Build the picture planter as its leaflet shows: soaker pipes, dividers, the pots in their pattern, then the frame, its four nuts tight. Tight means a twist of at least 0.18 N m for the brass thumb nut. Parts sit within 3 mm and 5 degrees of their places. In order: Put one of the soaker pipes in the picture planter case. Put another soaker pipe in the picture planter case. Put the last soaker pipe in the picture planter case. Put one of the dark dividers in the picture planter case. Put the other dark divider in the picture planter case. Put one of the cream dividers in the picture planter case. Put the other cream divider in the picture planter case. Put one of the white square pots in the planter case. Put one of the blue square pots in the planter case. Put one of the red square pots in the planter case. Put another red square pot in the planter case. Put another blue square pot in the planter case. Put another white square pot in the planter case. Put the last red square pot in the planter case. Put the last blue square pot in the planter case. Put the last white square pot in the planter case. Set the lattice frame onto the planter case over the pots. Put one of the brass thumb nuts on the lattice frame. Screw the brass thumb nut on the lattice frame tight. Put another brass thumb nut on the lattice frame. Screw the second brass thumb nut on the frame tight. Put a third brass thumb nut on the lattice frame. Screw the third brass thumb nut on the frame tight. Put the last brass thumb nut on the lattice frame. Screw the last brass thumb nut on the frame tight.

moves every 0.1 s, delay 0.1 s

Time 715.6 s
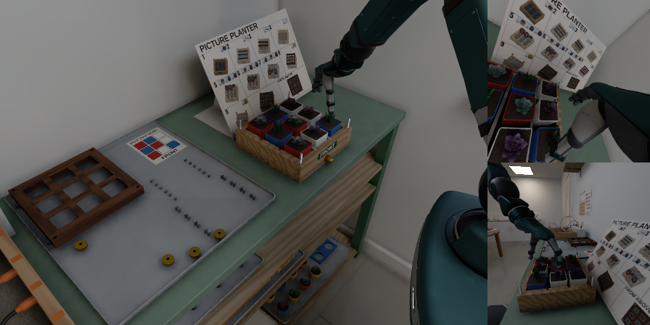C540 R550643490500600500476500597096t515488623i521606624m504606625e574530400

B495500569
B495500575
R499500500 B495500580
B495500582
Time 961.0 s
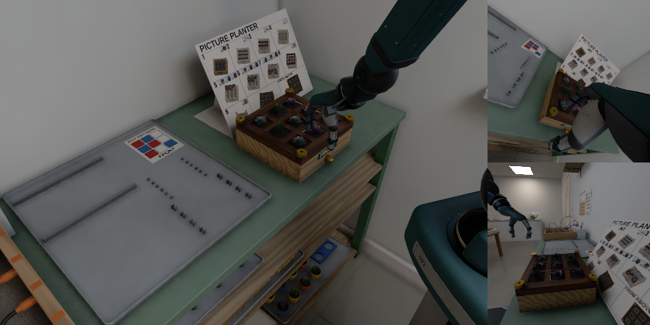C540 R544632434500600500459500591070t515504625i524589625m506589625e579505366

R500499500500500500500
hold
hold
hold
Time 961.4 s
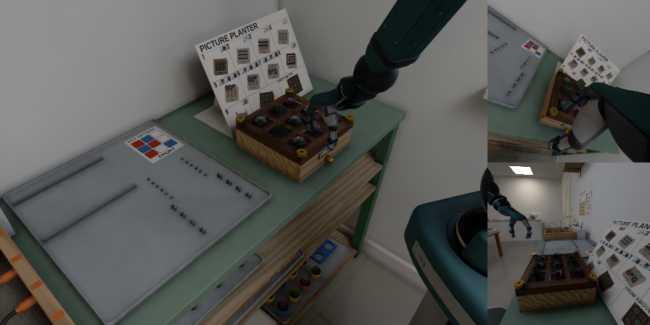C540 R544632434500600500459500591070t515504625i524589625m506589625e579505366

hold
hold
hold
hold
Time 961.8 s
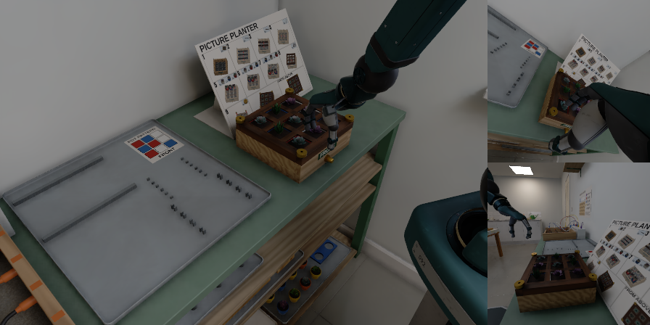C540 R544632434500600500459500591070t515504625i524589625m506589625e579505366

hold
hold
hold
hold
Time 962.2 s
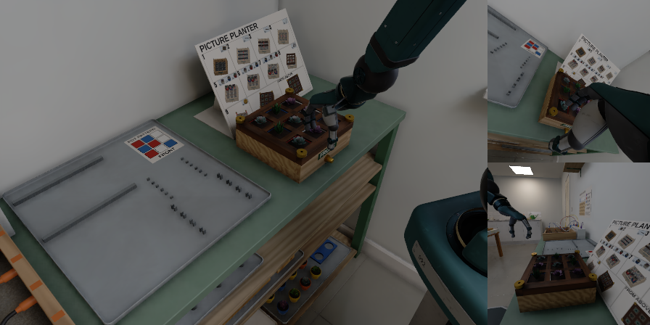C540 R544632434500600500459500591070t515504625i524589625m506589625e579505366

done
